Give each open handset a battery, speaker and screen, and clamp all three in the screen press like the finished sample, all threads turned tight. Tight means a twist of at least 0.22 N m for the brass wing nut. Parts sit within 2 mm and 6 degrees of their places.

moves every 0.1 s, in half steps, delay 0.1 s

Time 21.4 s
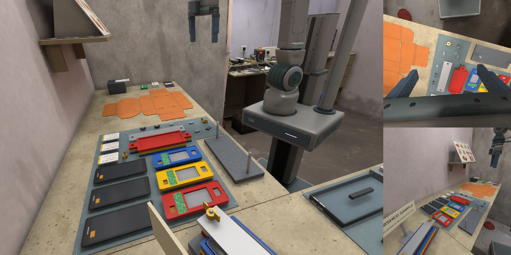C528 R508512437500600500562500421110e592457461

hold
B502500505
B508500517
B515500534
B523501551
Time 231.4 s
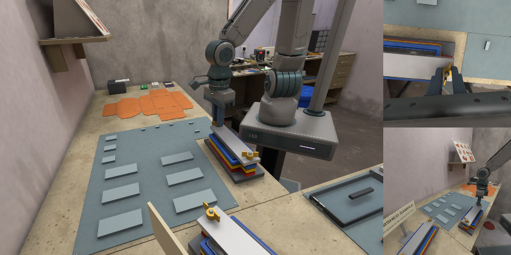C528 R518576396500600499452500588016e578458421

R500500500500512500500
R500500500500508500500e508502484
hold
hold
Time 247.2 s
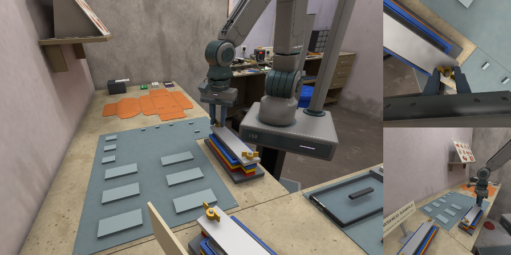C528 R518576396500600500414500552026e574458428

hold
R498500501500512500510
R498500501500512500508
R500500500
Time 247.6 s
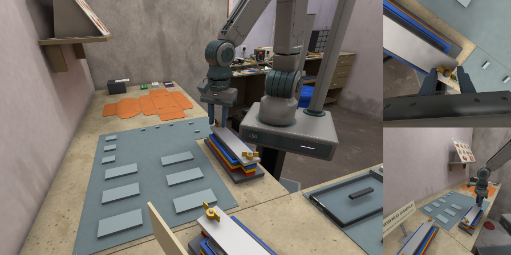C528 R518576396500600500416500554036e574458428

hold
hold
hold
R500484500
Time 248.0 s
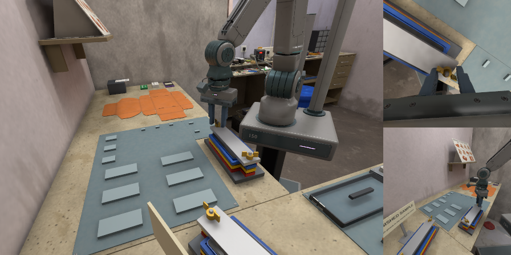C528 R518576396500600500417500556034e574458428

R500468500500496500500
R502460493498476501500
R505466486500450500500
R508474477500422500500
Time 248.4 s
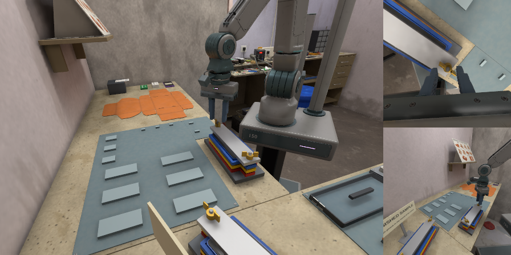C528 R518570395499600499412500547034e577457431

R509482471500402500500
R512488469500392500500
R511490467500392500500
R512494469500392500500
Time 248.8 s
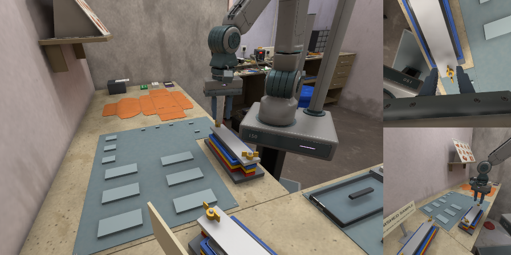C528 R520567390499600499402499482034e578457432

R510494470500392500500
R510496470500390500500
R510496470500390500500
R510496470500392500500
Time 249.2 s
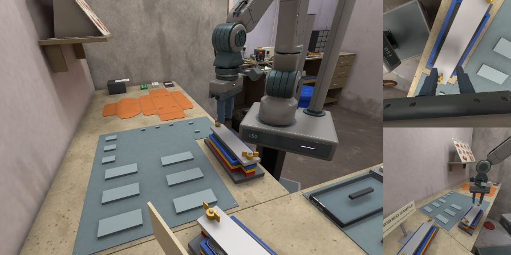C528 R522566384500600499441499419034e578457431

R510496470500392500500
R509498468500392500500
R509498468500390500500
R512498469500390500500
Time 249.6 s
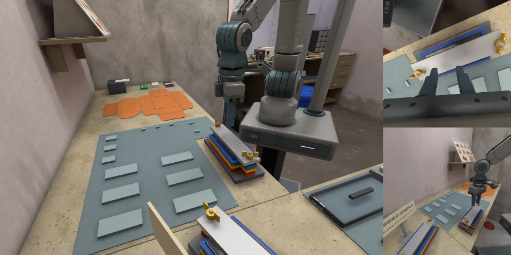C528 R524565377500600499513499401034e578457428

R512498469500392500500
R510500470500392500500
R509500468500392500500
R510500470500392500500
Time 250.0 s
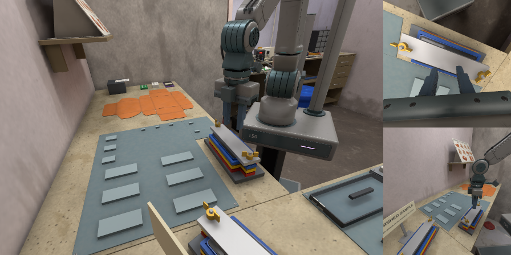C528 R526565371500600500578500437034e577458426

R510500470500392500500
R510502470500390500500
R509502468500390500500
R511502467500392500500
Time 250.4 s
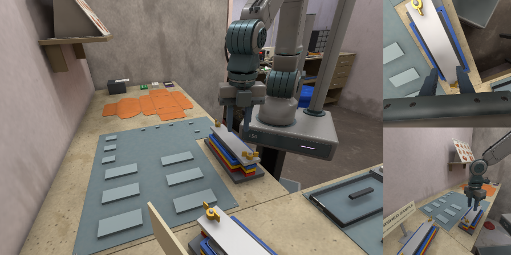C528 R529565365500600500600500508034e575458423

R512504469500392500500
R512506469500392500500
R509504468498390501500
R509506468498392501500
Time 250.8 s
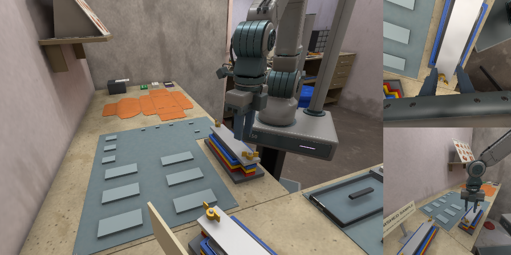C528 R531566358500600500567500574034e574459419

R510508470500394500500
R511508472500402500500
R509510476500414500500
R507510482500432500500
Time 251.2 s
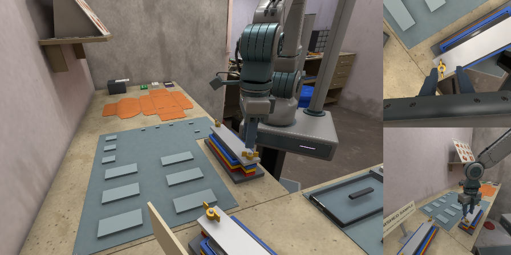C528 R533567352500600500503500600034e571460416

R505512486500448500500
R503510490500468500500
R502510496500482500500
R500506497
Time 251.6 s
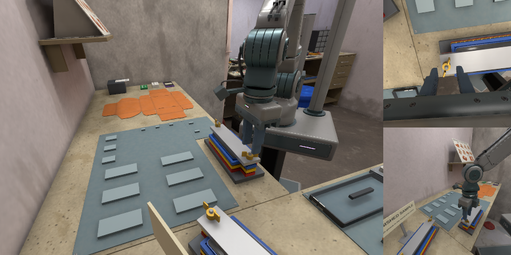C528 R534570350500600500471500596034e570461414

hold
hold
hold
R500508500499506498500
R500516500499512498500
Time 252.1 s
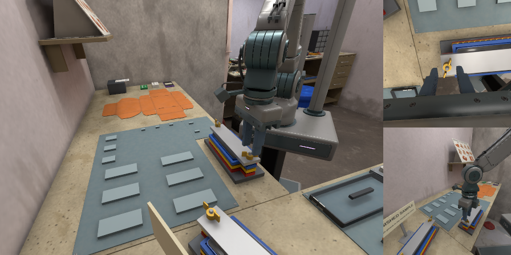C528 R534570350500600500469500595034e569461413

R498522501500512500500
R501522502
R501520502
R500516500
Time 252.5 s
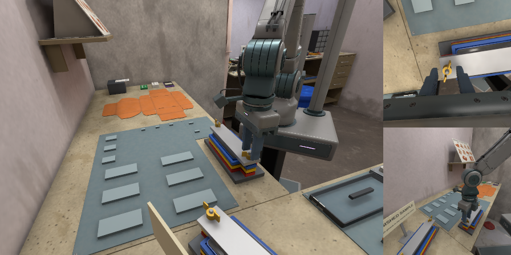C528 R534575350500600500475500597034e568462411

hold
R500504500
hold
hold
hold
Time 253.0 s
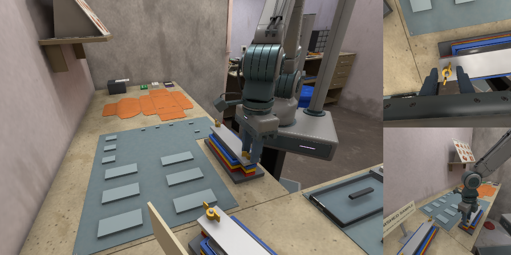C528 R534576350500600500475500597034e567462410

R500500500500500500466
hold
hold
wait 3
R500500500500528500500
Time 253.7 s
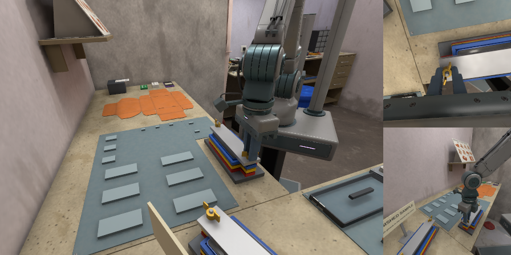C528 R534576350500600499475500597016e567462410

R498500501500560500500
R498500501500592500500
R498500501500610500500
R498500501500622500500
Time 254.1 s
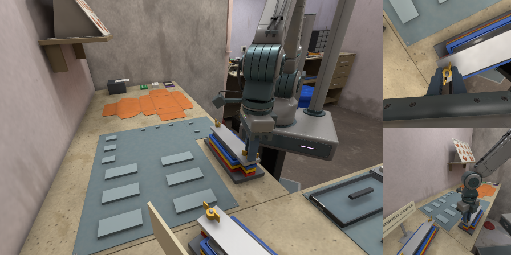C528 R534576350500600500510500599016e568462410

R498500501500624500500
R498500501500624500500
R498500501500624500500
R498500501500624500500
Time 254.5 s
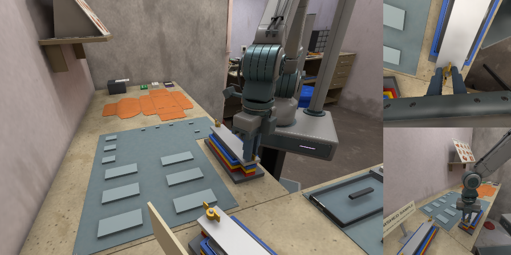C528 R534576350500600500581500558016e570463408

R500500503500620500500
R500500503500598500500
R500500503500570500500
R500500503500538500500
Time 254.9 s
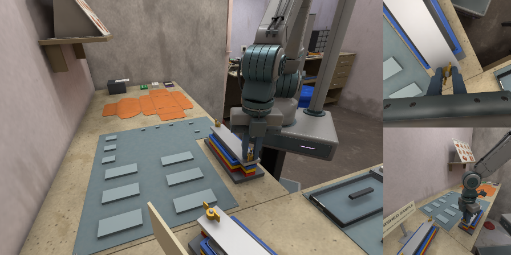C528 R534576350500600500598500483016e573463407

hold
hold
hold
R500500503502522499500
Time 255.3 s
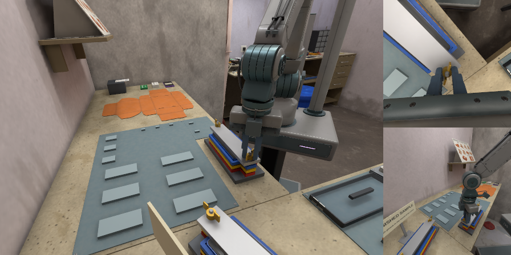C528 R534576350500600499594500466016e573463407

R500500503502546499500
R500500503500570500500
R500500503500584500500
R500500503500592500500
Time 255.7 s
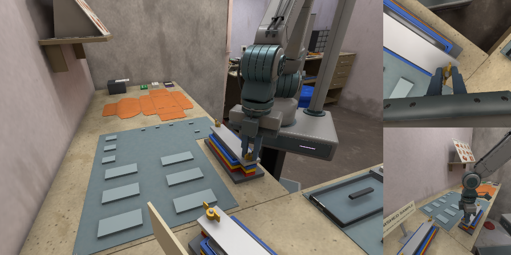C528 R534576350500600500581500442016e574463406

R500500503502592499500
R500500503500576500500e515502489
R501500502500554500500
R501500502500528500500
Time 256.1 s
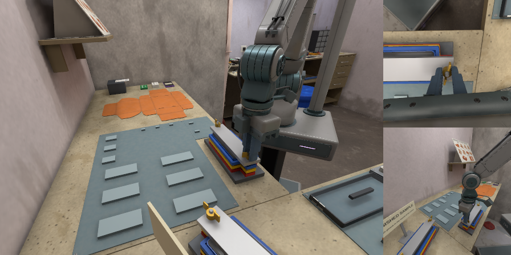C528 R534576350500600500534500406016e576463404

hold
hold
R500500503500530500500
R500500503500562500500
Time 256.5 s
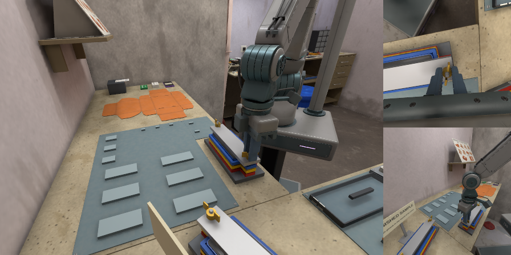C528 R534576350500600499523499403016e577463404

R500500503500594500500
R498500501502608499500
R500500503502596499500
R500500503502570499500
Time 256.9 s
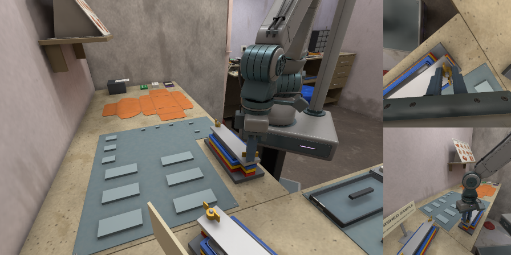C528 R534576350500600499467499406017e579463403

R501500502500538500500
hold
hold
hold
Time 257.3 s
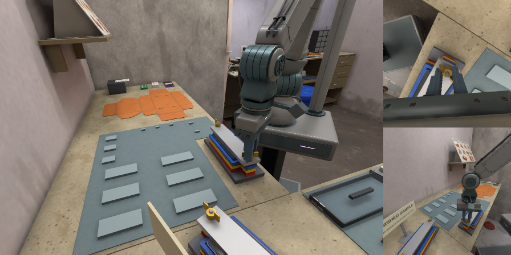C528 R534576350500600499440500420017e580464402

R501500502500508500500
R501500502500512500500
hold
hold
R500500503500510500500
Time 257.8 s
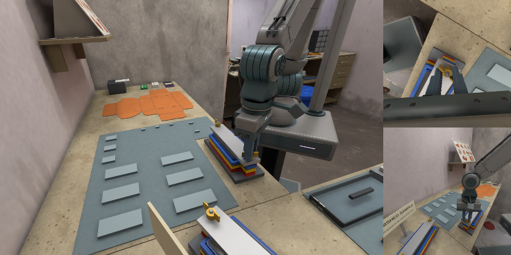C528 R534576350500600499438500421018e580464402

R500500503500514500500
hold
hold
R500500503500512500500
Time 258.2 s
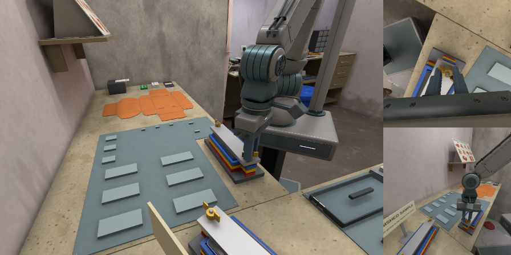C528 R534576350500600499436500423019e581464401

R500500503500514500500
R498500501500514500500
hold
hold
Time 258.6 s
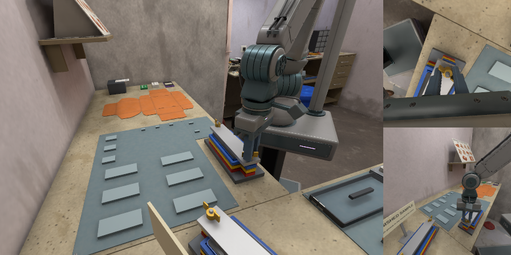C528 R534576350500600499433500426020e581464401

hold
R498500501500512500500
R498500501500514500500
hold
R500500503500510500500
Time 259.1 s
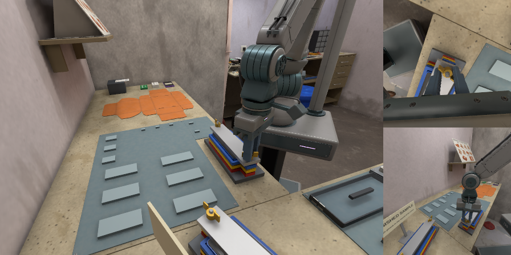C528 R534576350500600500431500427021e581464401

hold
hold
R500500503500510500528
hold
R500500500500506500500
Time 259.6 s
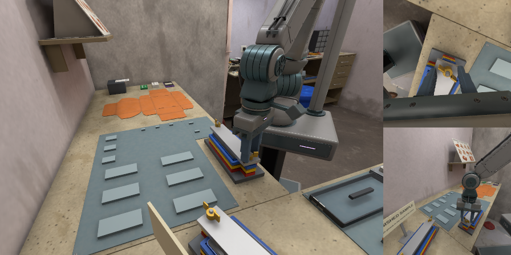C528 R534576350500600499429500429049e581464401

hold
hold
hold
R500488500
R500474500
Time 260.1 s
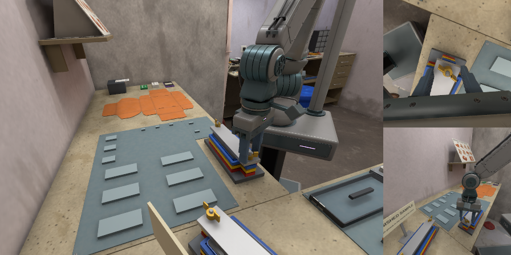C528 R534577350500600499428500431049e581464401

R500454500
R500438500
R500414500
R500400500
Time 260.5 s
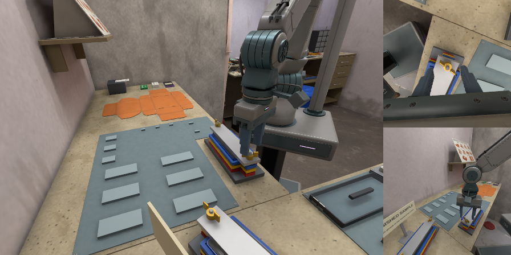C528 R534568350500600499428500430049e582462407

R500408500
R500426500
R500452500
R500470500
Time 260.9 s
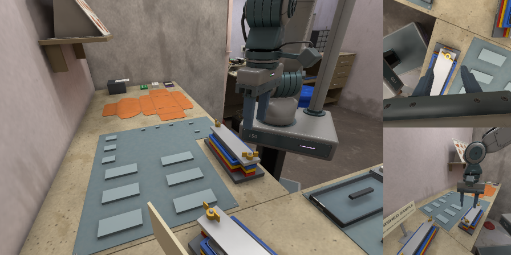C528 R534550350500600499428500430049e582459416

R500488500
hold
hold
hold
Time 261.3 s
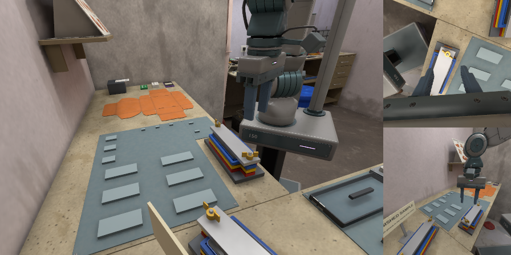C528 R534546350500600499428500430049e582458418

hold
hold
hold
hold
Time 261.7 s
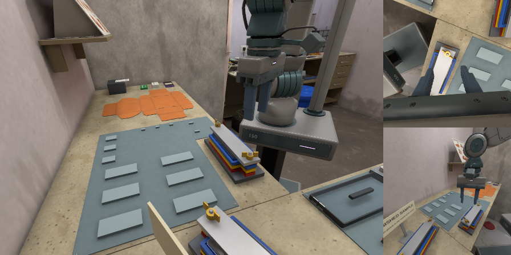C528 R534546350500600499428500430049e582458418

hold
hold
hold
hold
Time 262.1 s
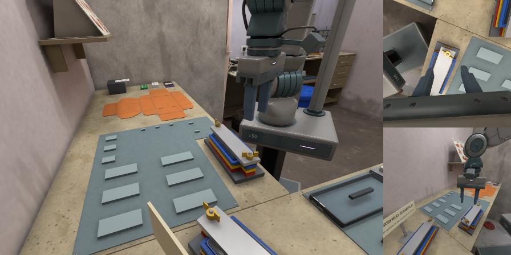C528 R534546350500600499428500430049e582458418

done
